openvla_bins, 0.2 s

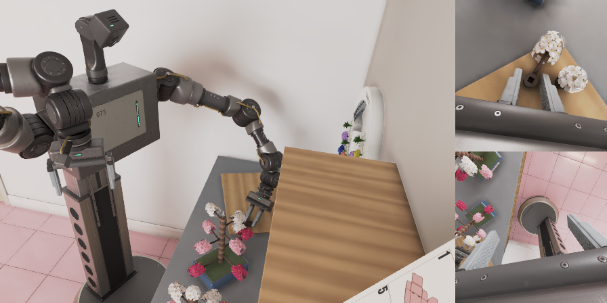R -341 84 847, -5 84 54, -96 11 -26, 110. L 97 301 1495, -44 90 -6, -80 -36 49, 30. Base. Camera 1086, 5 -84 -54

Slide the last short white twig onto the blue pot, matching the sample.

128 128 128 128 128 128 255 128 128 128 128 128 128 62 128 128 128
